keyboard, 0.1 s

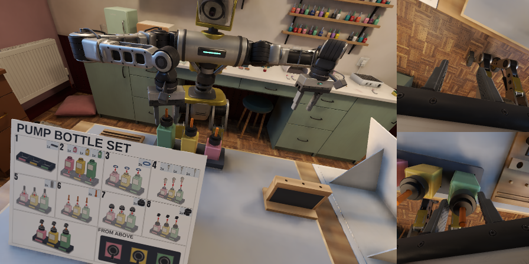R -71 367 516, 0 100 0, -96 0 -28, 52. L 443 310 610, 0 100 0, -100 0 -4, 52. Base. Camera 533, 7 62 78, 99 -11 0

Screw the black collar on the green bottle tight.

R> x14
